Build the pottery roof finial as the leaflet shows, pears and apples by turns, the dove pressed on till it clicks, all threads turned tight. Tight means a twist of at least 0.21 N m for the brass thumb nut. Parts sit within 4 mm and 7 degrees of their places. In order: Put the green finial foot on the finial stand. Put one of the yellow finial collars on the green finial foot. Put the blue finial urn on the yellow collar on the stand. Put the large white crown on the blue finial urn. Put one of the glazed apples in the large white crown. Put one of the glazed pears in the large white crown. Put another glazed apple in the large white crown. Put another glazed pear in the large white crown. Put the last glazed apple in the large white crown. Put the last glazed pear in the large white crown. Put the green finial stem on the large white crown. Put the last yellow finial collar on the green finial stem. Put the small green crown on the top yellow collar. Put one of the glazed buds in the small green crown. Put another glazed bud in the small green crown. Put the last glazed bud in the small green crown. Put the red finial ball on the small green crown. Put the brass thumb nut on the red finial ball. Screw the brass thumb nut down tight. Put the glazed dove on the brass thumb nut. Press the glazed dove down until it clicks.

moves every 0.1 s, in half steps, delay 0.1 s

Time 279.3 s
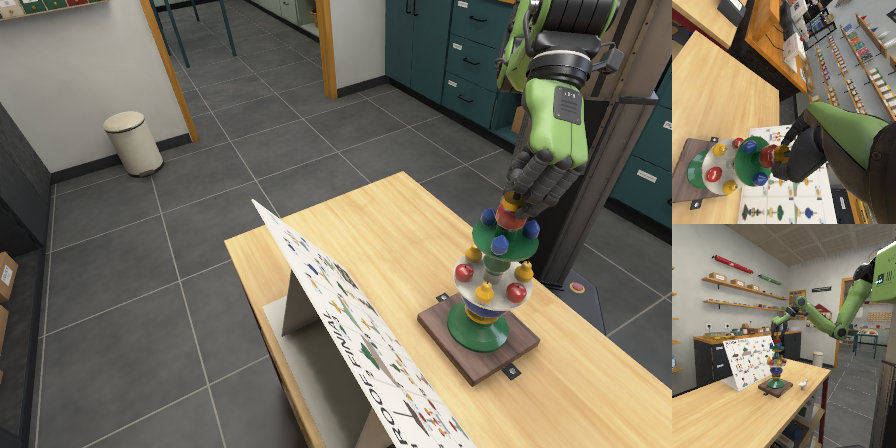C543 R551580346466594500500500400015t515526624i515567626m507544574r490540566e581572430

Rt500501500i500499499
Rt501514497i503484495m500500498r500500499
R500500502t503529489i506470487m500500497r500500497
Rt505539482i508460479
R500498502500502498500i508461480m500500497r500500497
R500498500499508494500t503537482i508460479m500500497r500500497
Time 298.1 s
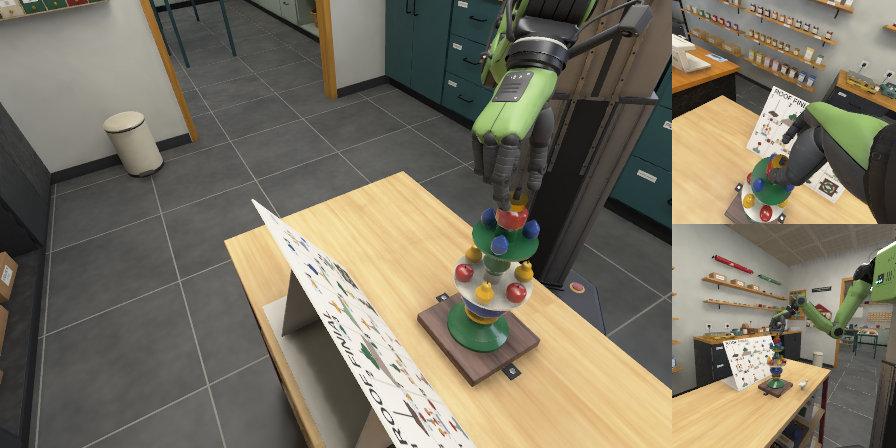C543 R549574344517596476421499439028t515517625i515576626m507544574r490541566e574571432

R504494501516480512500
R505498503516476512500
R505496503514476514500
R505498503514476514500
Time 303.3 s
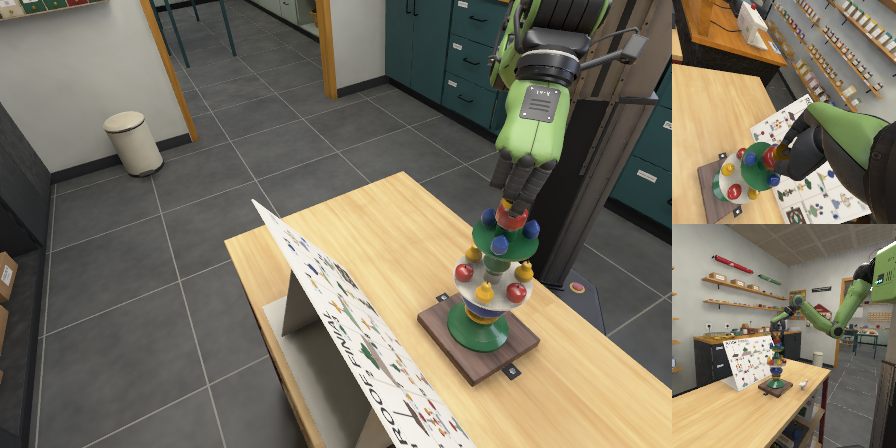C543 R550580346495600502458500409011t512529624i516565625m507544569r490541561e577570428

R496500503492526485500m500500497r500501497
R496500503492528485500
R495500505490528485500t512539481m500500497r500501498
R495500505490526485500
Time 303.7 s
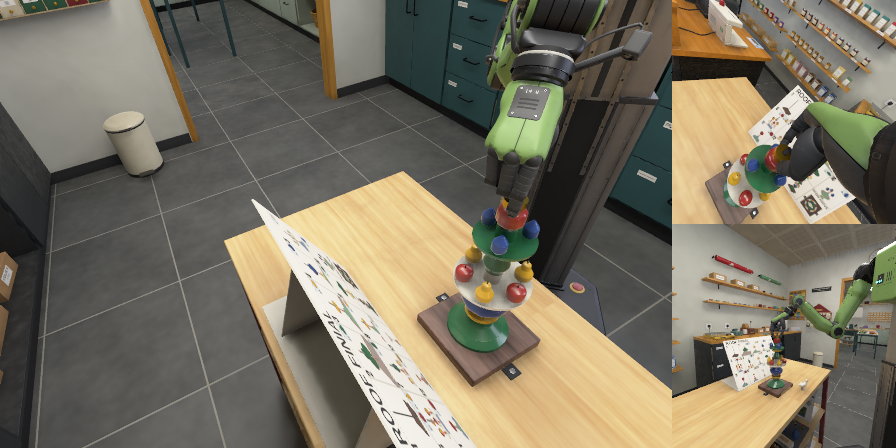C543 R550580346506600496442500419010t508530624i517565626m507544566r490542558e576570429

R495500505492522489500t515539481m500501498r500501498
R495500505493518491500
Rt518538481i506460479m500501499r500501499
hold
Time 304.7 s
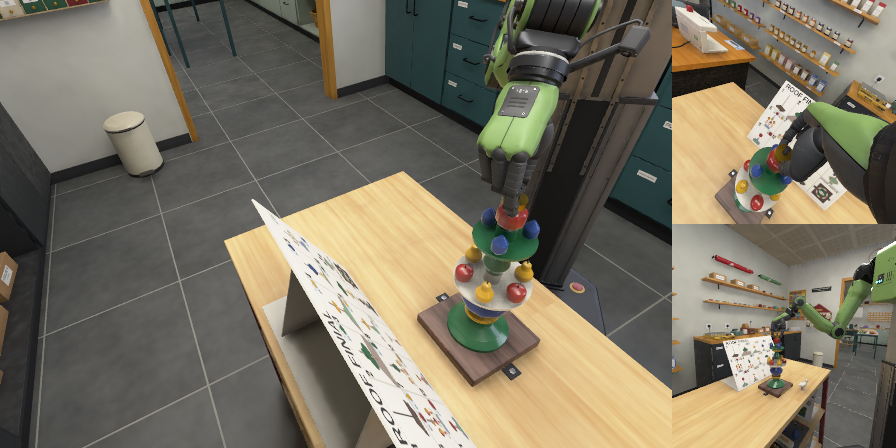C543 R550580346513598487430500429010t506530623i517566626m507545563r490543555e575571432

R495500507486524488500t524539480i507460479
R500500502484524486500
R504500497482522488500
R505500495484518490500i509462481
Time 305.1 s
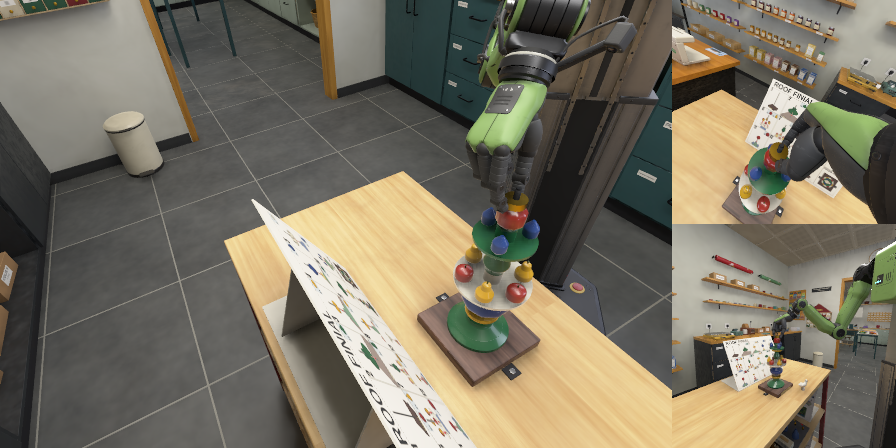C543 R549580348518595476420500440009t512531623i515565625m507545563r490543555e575572436

R503500495489514492500
R503500495493510495500
R501498496t513538481
hold
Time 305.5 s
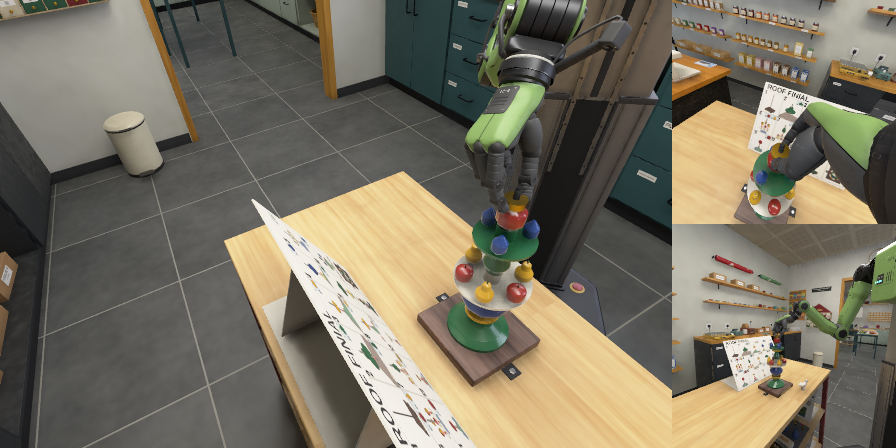C543 R550580347521592466415500448011t518530624i515566625m507545563r490543555e575573440

R501498496
R501498496498502498500
R501500496493506497500
R501500496489510493500
R503500495489510493500
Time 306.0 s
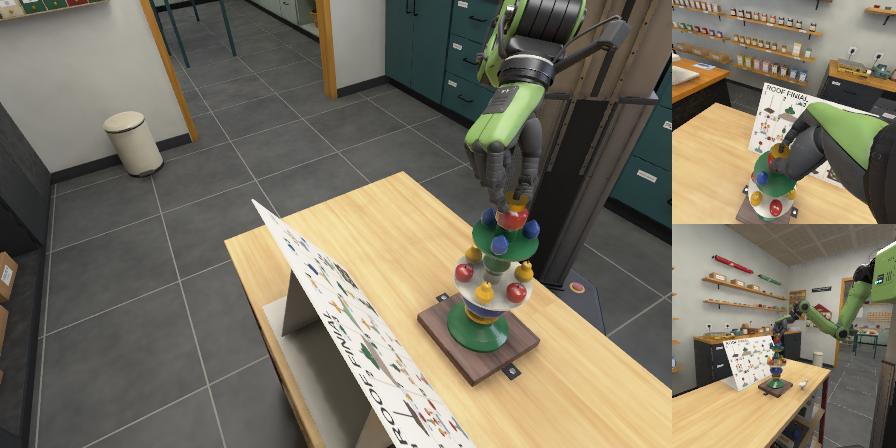C543 R550580347521591463414500450011t518530624i515566625m507545563r490543555e575573441

R503500495489510493500t510538481
hold
hold
hold
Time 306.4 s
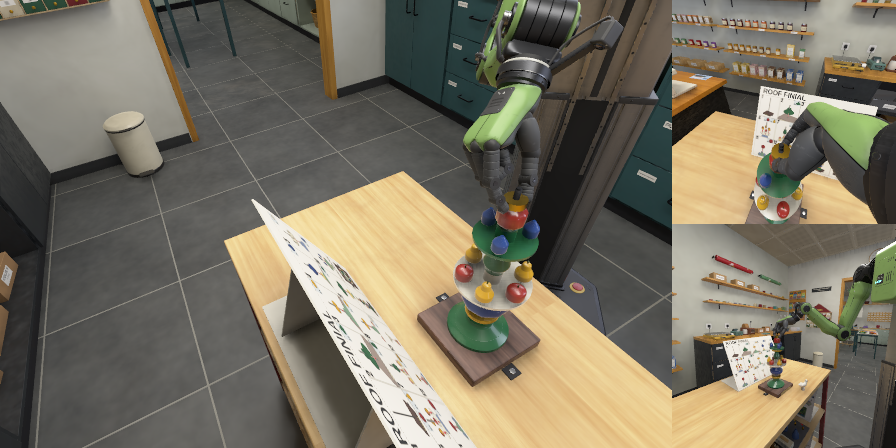C543 R550580347522587456411500454011t516530624i515567625m507545563r490543555e576574444

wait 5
Rt506520493i503478493
Rt500501500i500499500
Rt500499500i500501500
Rt501497500i500502500
Rt502497500i500503500
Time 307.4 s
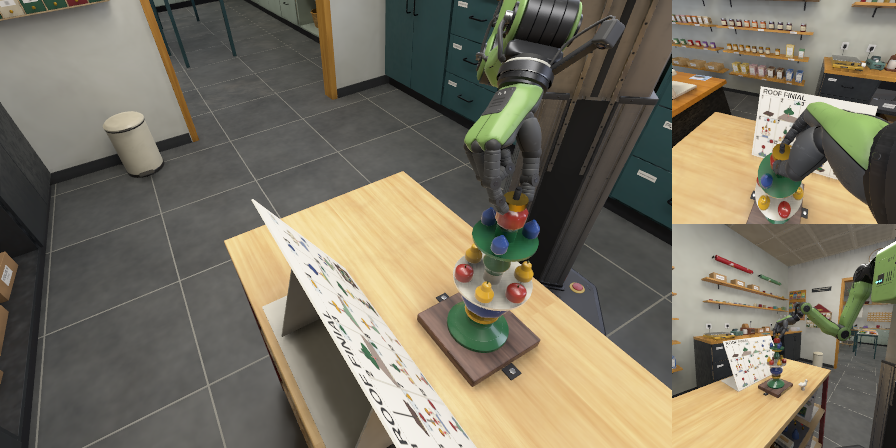C543 R550580347522587456411500455014t515528624i514569626m507545563r490543555e576574443

Rt501492500i500506500m500499503r500499503
Rt500492500i500504499m500498507r500498506
Rt499495500i500501499m500498507r500498508
Rt499499501m500500507
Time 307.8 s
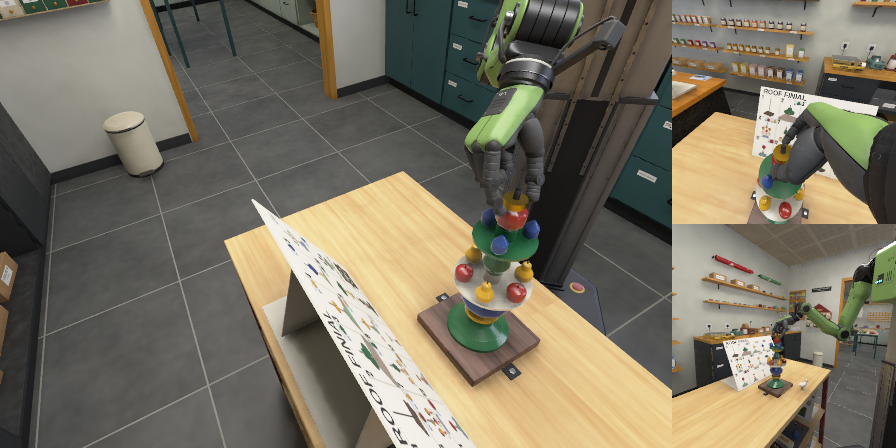C543 R550580346522587456411500455023t516521624i514574625m507544568r490541560e576574443

Rr500499504
Rt500501500i501499500m499500503
Rr500500502
Rm500500501
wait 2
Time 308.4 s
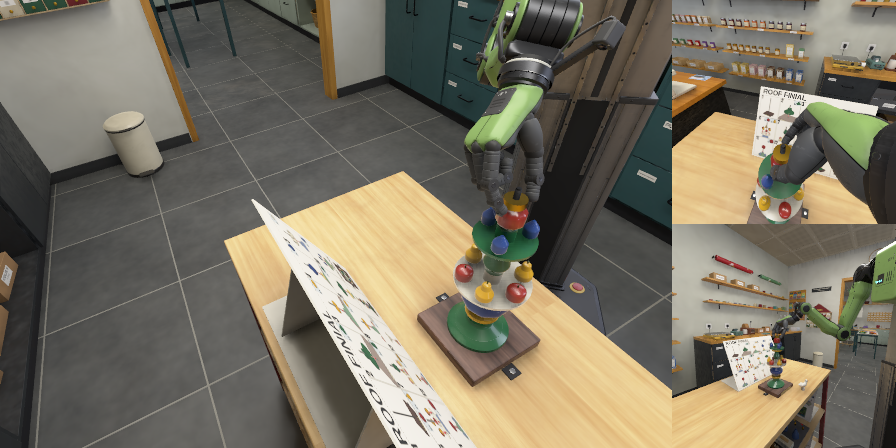C543 R550580347522587456411500455022t515521624i515573625m506543574r490540566e576574443

R502500498507496503500m500500501
R502498498513488508500
R501498496520482511500
R499498496522478513500
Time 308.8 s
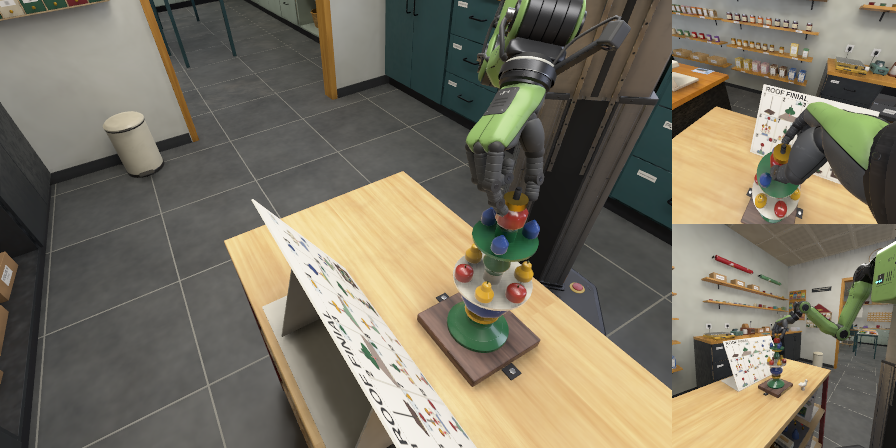C543 R550580347521590463413500450022t515521624i515572625m506543574r490540566e576573441

R499498496522476515500
R501498496520472515500
R501498496518472516500
R501498496516472516500
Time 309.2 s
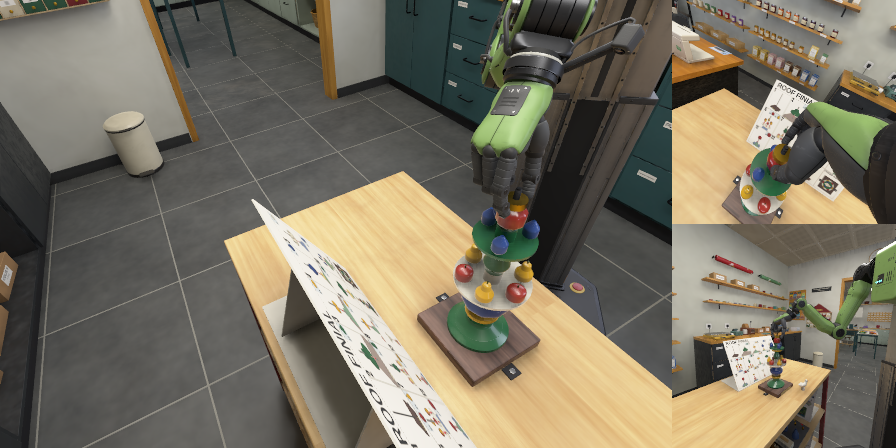C543 R550580346516597481424500435022t515521624i515572625m506543574r490540566e575572434

R503498495516470516500
R504498497514468516500
R504500497513468518500
R504500497510470517500
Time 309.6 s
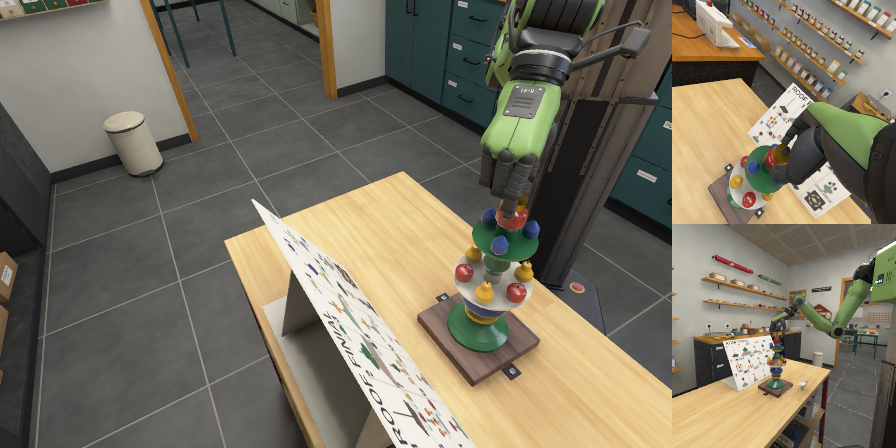C543 R550580346506600495441500419022t515521624i515572625m506543574r490540566e576570430

R504500497510470517500
R504500497511468519500
R504500499509468519500
R504500499507470519500
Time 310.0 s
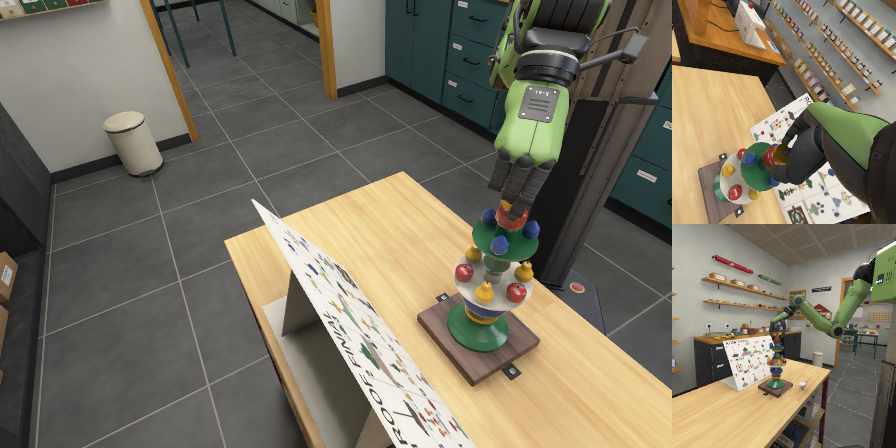C543 R550580346493600503461500408022t515521624i515572625m506543574r490540566e577570428

R504500499505470520500
R504500499505470520500
R504500501503470520500
R504500501503470520500
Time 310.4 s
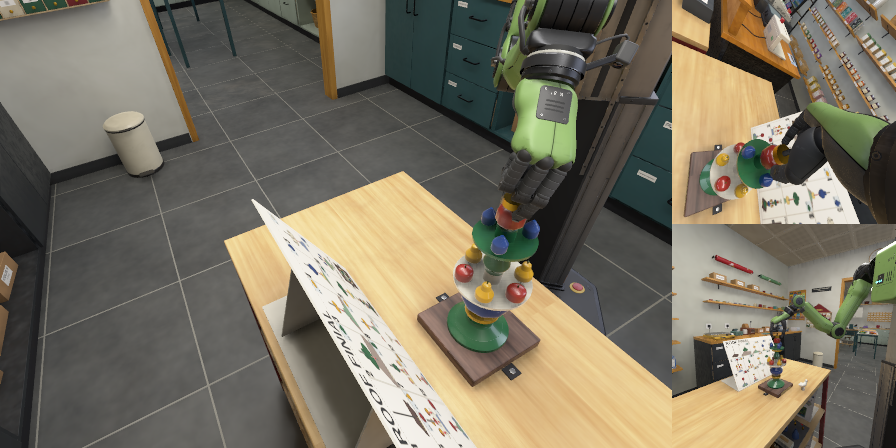C543 R550580346478597504483500401022t515521624i515572625m506543574r490540566e578570428

R504502501503476518500
R504502501500482512500
R502500500499490508500
hold
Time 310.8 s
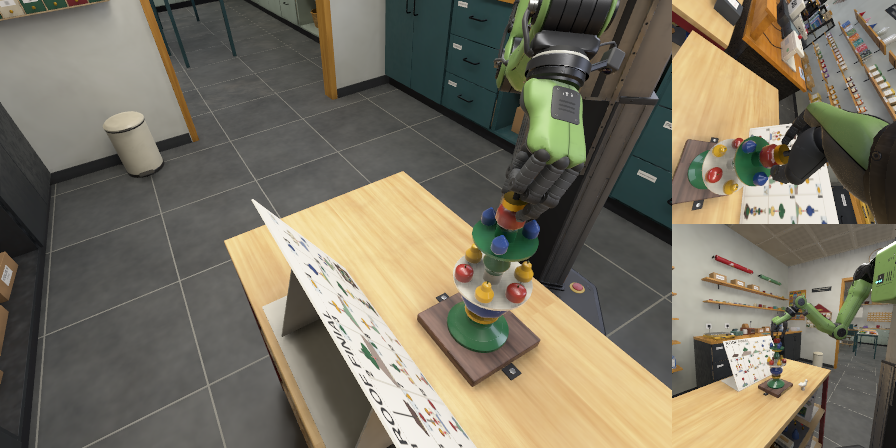C543 R550580346466594500499500400022t515521624i515572625m506543574r490540566e580571430

hold
hold
Rt500504500i500496500
hold
Rt500504500
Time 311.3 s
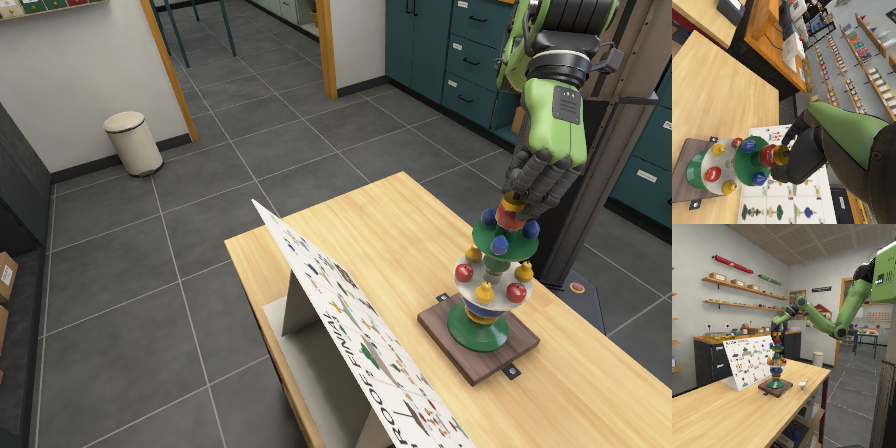C543 R550580346466594500500500400019t515523624i516571625m506543574r490540566e581572430

Rt500503500i500496500
Rt500503500
Rt500503500i500496500
Rt499500500i499500500
Rt501515496i502485496m500500498r500500499
Rt503530489i505471488m500500497r500500497
Rt505539482i507463481m500500497
R500500500499504496500m500500497r500500497
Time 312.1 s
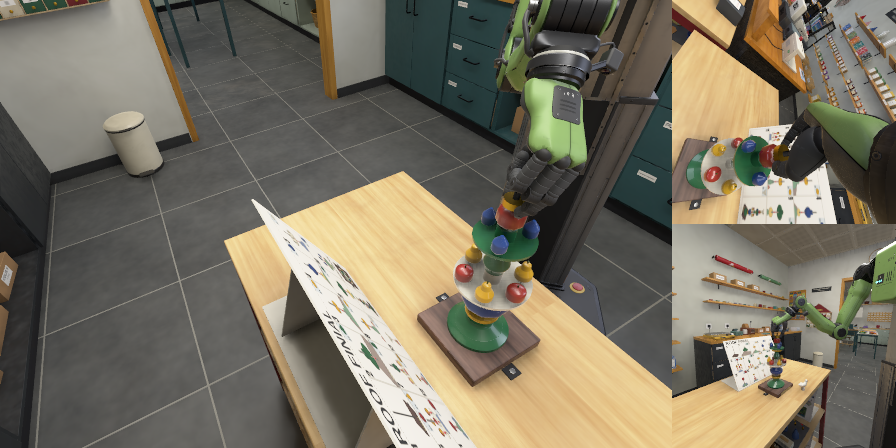C543 R550580346466594500500500400011t516528624i515565625m507543573r490541565e581572430

R500498500501510492500t504539482i507463481m500500497r500500497
R500498498500516488500m500500497
R498498498500522484500t504538482m500500497r500500497
R498498500497526482500
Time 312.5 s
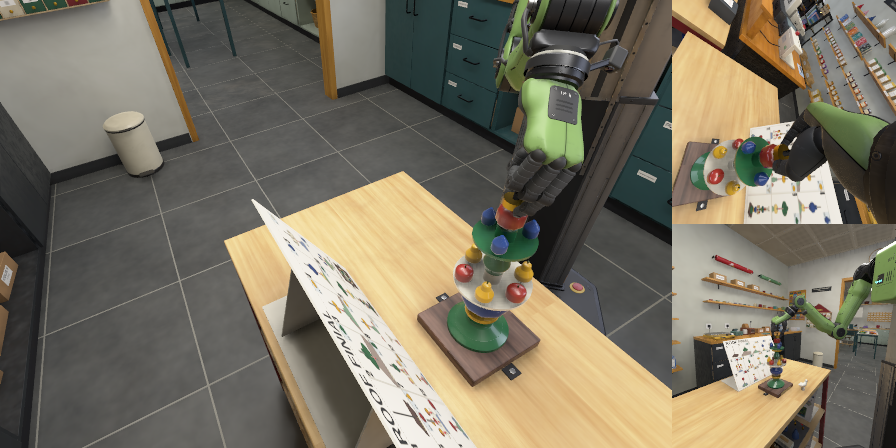C543 R550580346471596502493500400011t515529624i516565625m507543569r490541561e580571429

R498500500497526482500i506463481m500500497r500501497
R498500500497526482500
R496498501495526482500t509539481m500500497r500501498
R496498501496524484500
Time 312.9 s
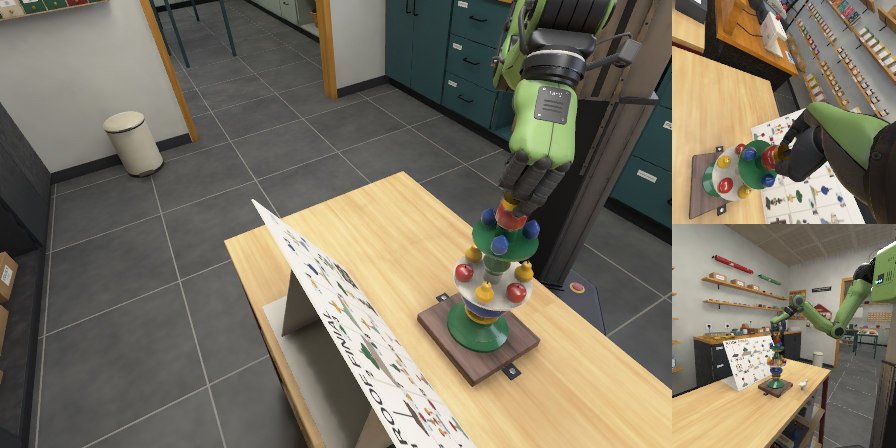C543 R550580346484599504474500403010t511529624i516564625m507544566r490541558e578570428

R496498503496520488500t512539481m500501498r500501499
R496498503497514492500
Rt515539481m500501499r500501499
hold
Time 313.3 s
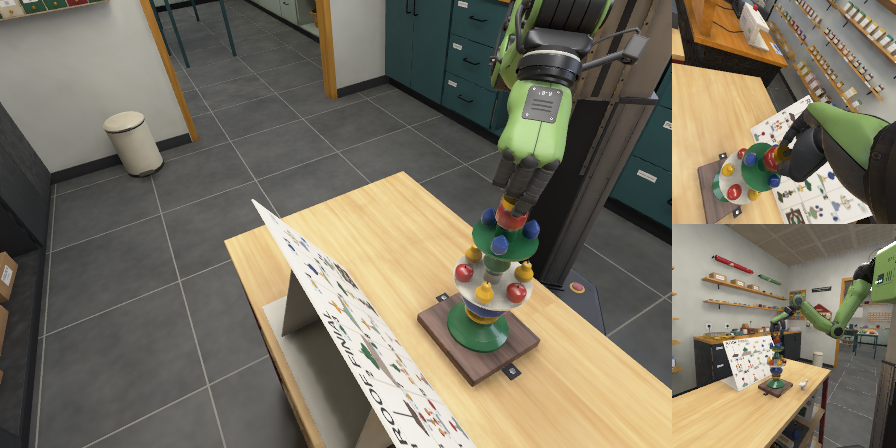C543 R550580346494600503461500408010t508529623i517564625m507544563r490542557e577570428

hold
R496500503499506496500
R496500503497514492500t516539481
R497500505496520488500
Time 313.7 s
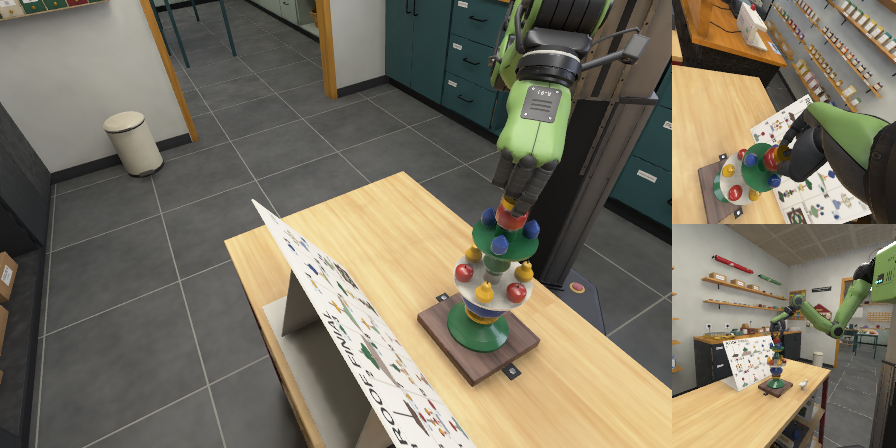C543 R550580346495600502459500409010t508529623i517564625m507545563r490543556e577570428

R495500505494522487500t518539481
R495500505494524487500
R495500507492526487500t520539481i505465482
R495500507492526487500
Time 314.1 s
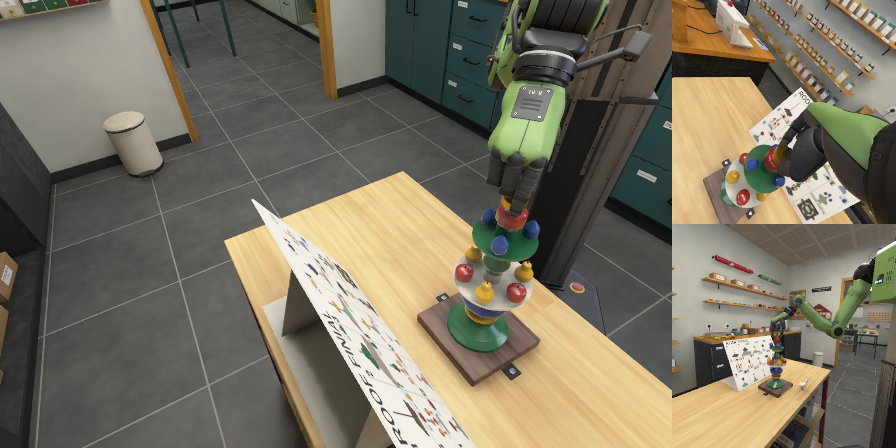C543 R550580346503600498446500416010t507530623i518564625m507545563r490543556e576570429

R495500507490526487500t522539480
R495500507492522489500
R495500507495516493500
R495500507497510496500
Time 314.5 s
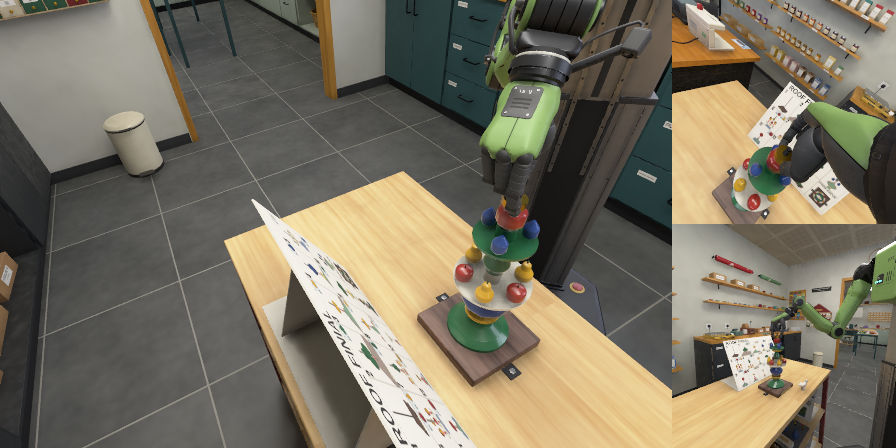C543 R550580346511599490433500425009t504531622i518564625m507545563r490543556e576571431

hold
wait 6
Rt515520494i501480492
Rt500501500i500499500
Rt500498500i500501500
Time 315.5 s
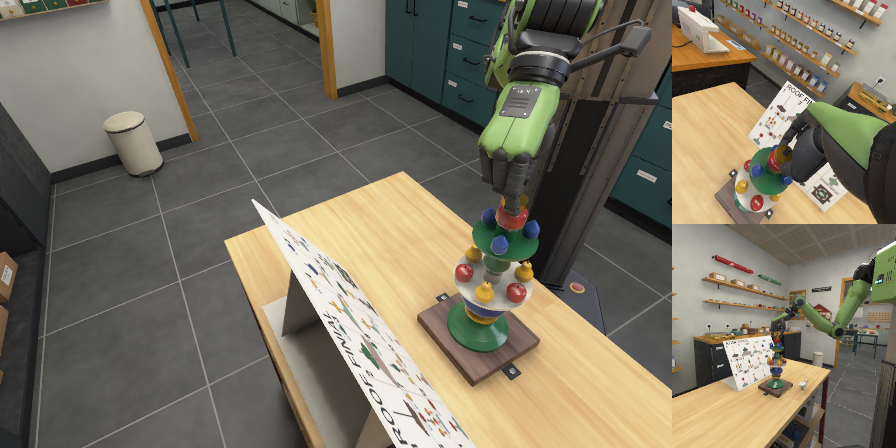C543 R551580346513598488431500427008t503531622i518564625m507545563r490543556e576571431

Rt501497500i500502500
Rt502496500i500503500
R497500505500502500500t504491501i499506500m500499503r500499502
Rt507492502i498507500m500499506r500499505
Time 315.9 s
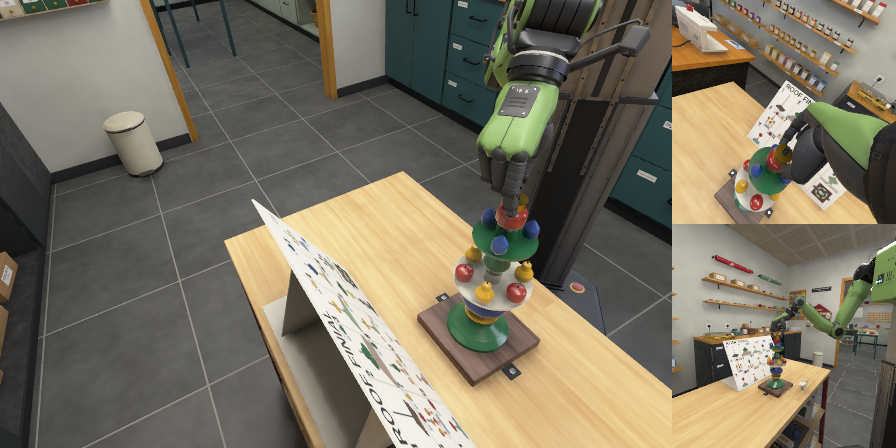C543 R550580346513598488431500428014t503528622i518568625m507545563r490543556e575571432

Rt508495502i497506500r500499505
Rt507499501i498501500m500500506r500499506
Rt505500501i499498500m500500506r500499505
Rr500499504
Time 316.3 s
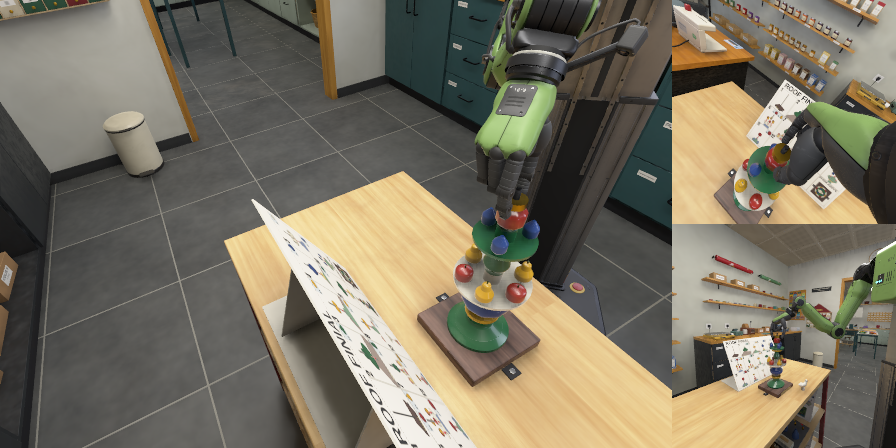C543 R550580347513598488430500428024t511521624i515575626m507544569r490541561e575571432

Rt502500500
hold
R500486500r500500501
R497464505500504500500
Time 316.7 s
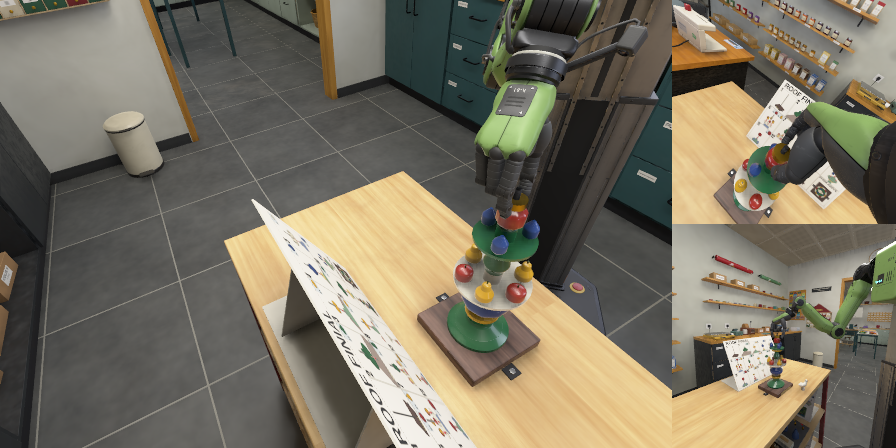C543 R550580347513598488430500428022t515521624i515573625m507544574r490540565e575571432

R492456511496508501500
R491466520490514499500
R492494542484518498500
R495526567479522497500
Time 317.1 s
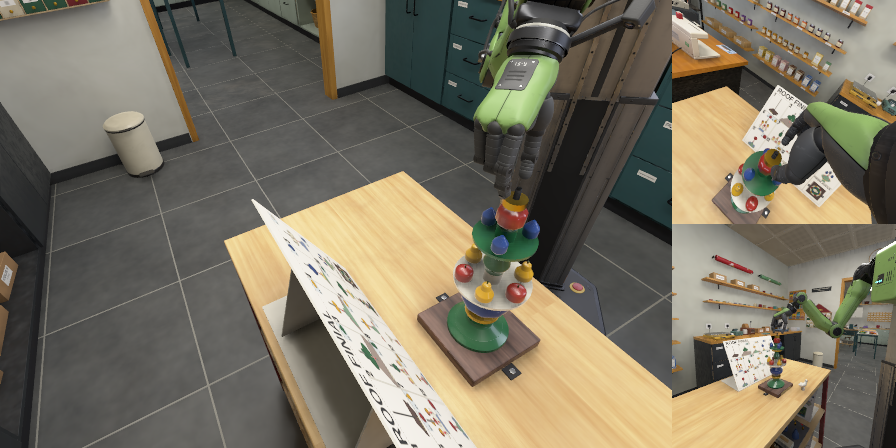C543 R549573349512598484426498433022t515521624i515573625m507544574r490541566e573570432

R503554580477520495500
R515572579479514491500
R524584569480508489500
R525588563482506486500
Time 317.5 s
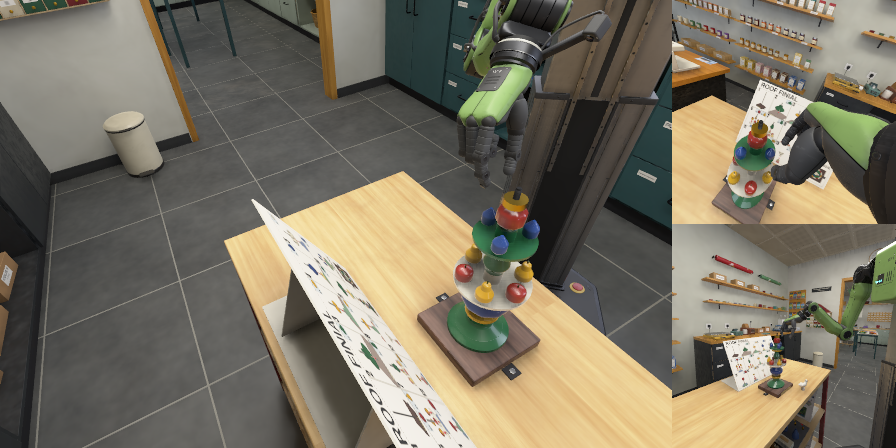C543 R549582363512594467417491445022t515521624i515573625m507544574r490541566e573574458

R525590561484504484500
R525592559484504484500
R523592559481502482500
R521592562481502482500
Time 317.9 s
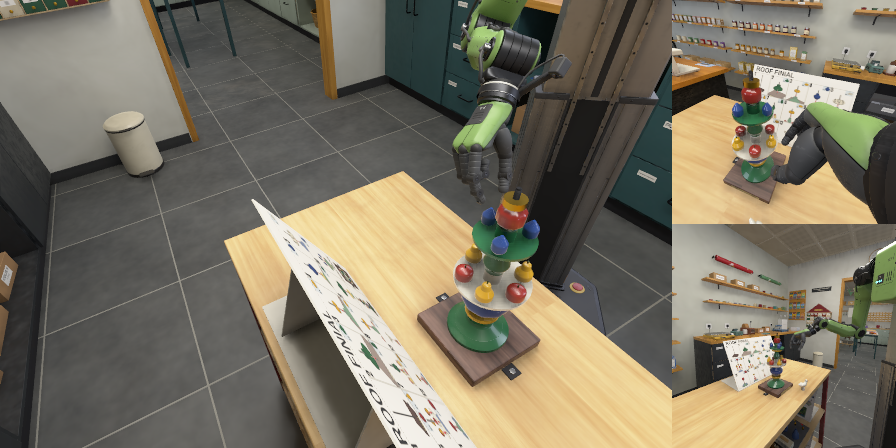C543 R555601376520587455414493449022t515521624i515573625m507544574r490541566e577571484

R521590562481502482500
R521590562482502484500
R521590562482504484500
R521590562482504484500
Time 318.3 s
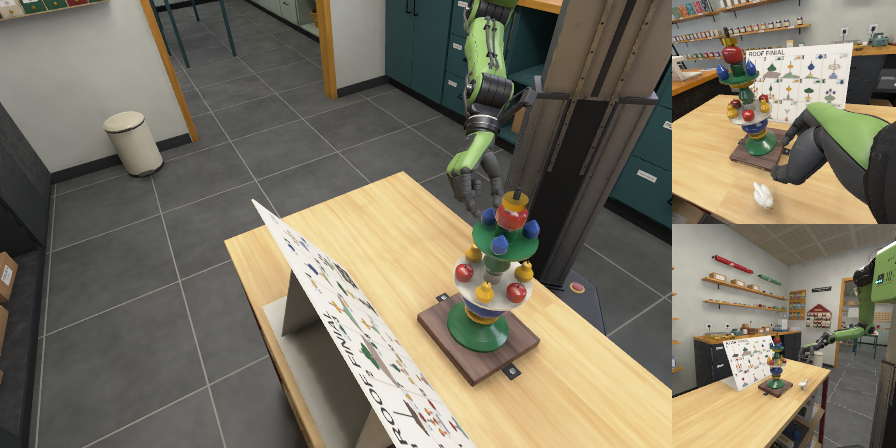C543 R560620389530577443413497451022t515521624i515573625m507544574r490541566e582566498

R518578556482504488500
R515560546486504490500
R510538529491504493500
R506518511
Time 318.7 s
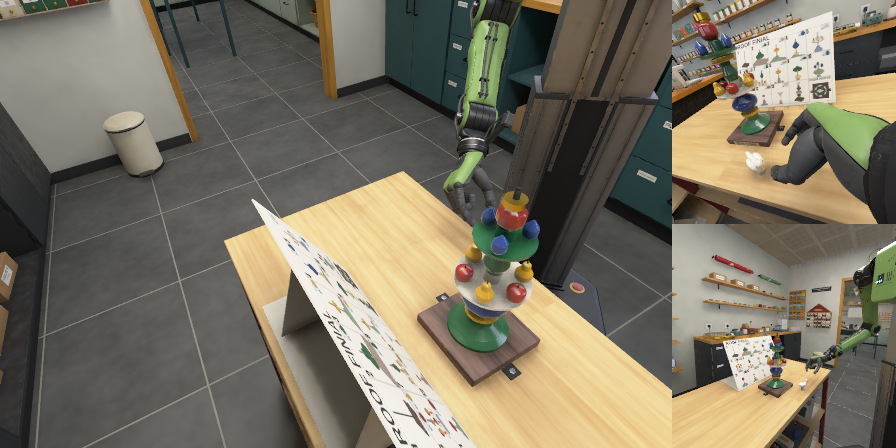C543 R564637401535566433411500454022t515521624i515573625m507544574r490541566e587565501

R500504502
hold
hold
hold
hold
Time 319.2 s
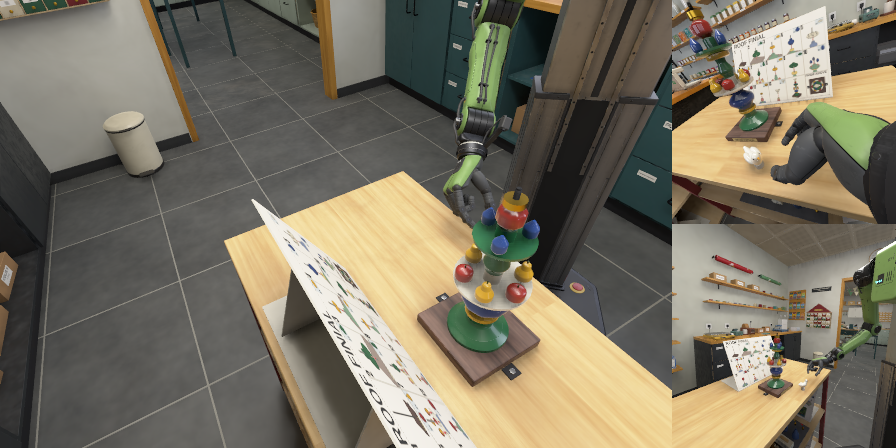C543 R564639402535564432411500454022t515521624i515573625m507544574r490541566e588565501

hold
R507500481t500502500i500497500
R513502464500502500500t501511498i501488498m500500499r500500498
R519508451500504500500t500504500i500496499m499500500r500499500
R521516451t500499500i499502500
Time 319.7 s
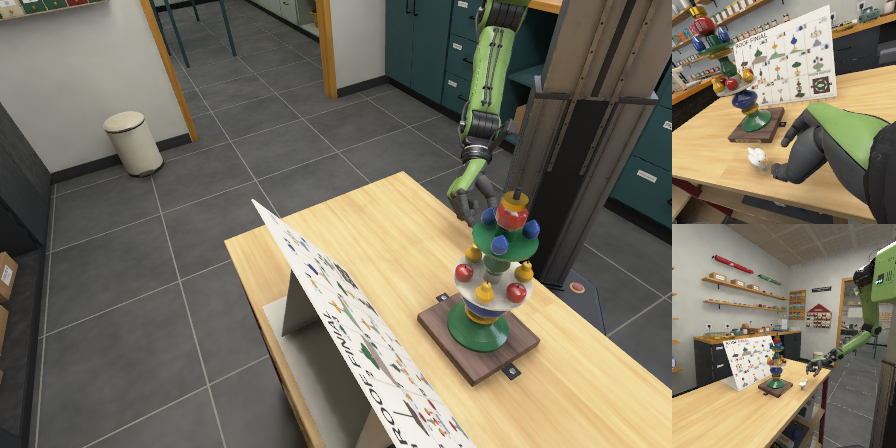C543 R566639397534564432411500455013t515527623i516566625m507544573r490541565e590567499

R518518457500502500500t500495501m500500501r500500501
R514516468
R511516476
R508514485
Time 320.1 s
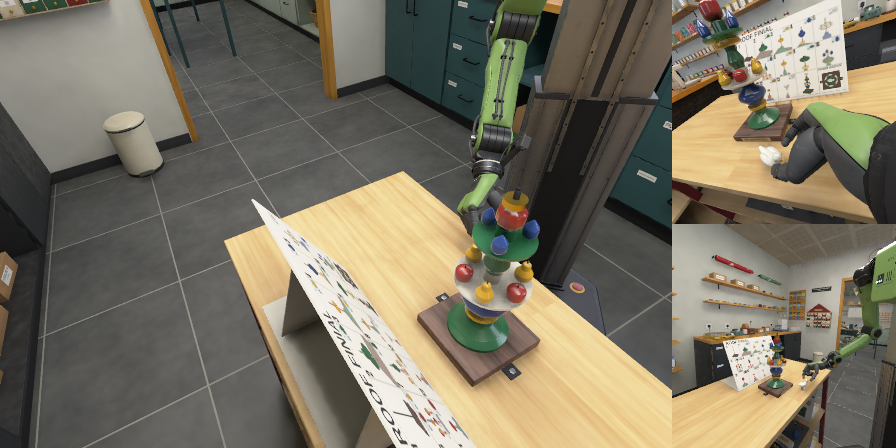C543 R570643389533564431410500457019t515523624i515571625m506544574r490540566e595571490

R505508491
hold
hold
hold
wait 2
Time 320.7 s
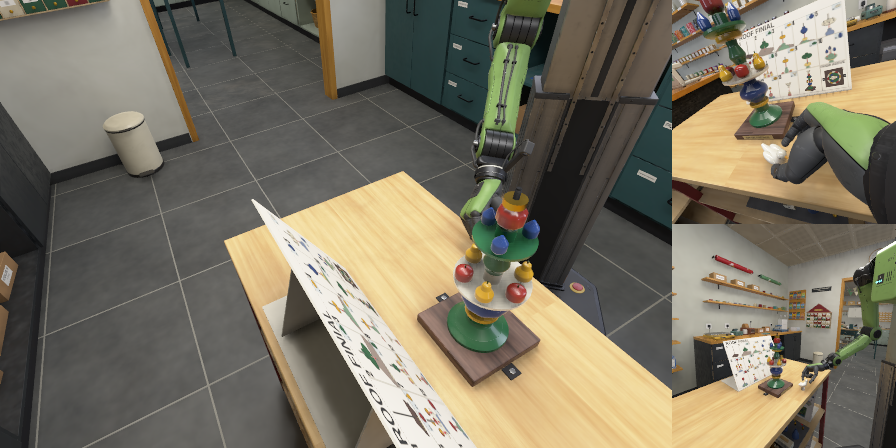C543 R570644387533564431410500457019t515523624i515571625m507544574r490540566e596572487

R498500500
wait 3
Rt500505500i500495500
hold
Rt500505500i500495500
Rt500504500i501495500
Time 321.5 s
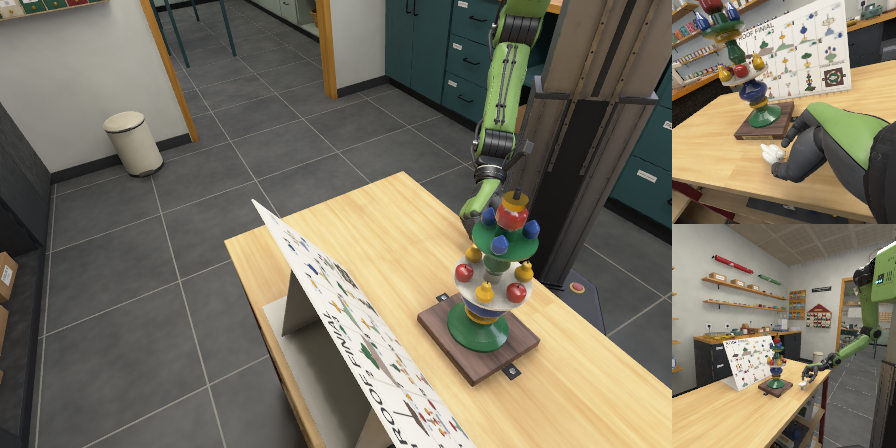C543 R570644387533564431410500457014t515526624i515567625m507544574r490540566e596572487

Rt500504500i501495500
Ri500495500
Rt500503500i500495500
Rt499504500i500495500
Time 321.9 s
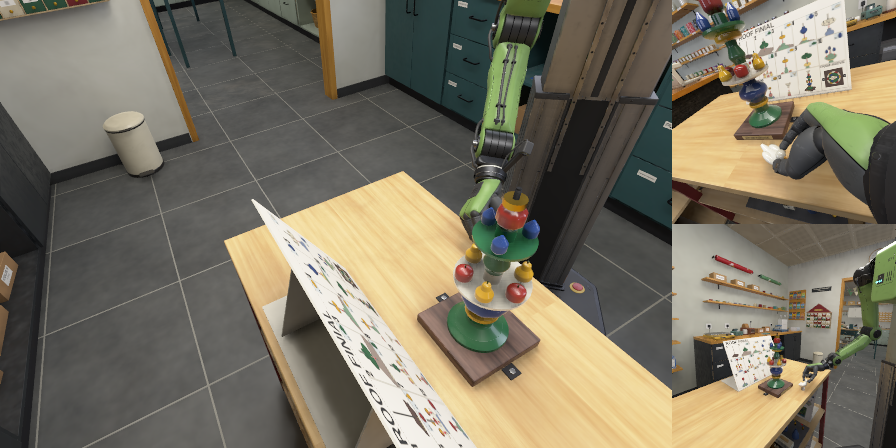C543 R570644387533564431410500457007t515531624i516562625m507544574r490540566e596572487

Rt500501499i501498499
Rt500507498i501493498m500500499r500500499
Rt501512496i502488495m500500497r500500497
Rt502514496i502487495
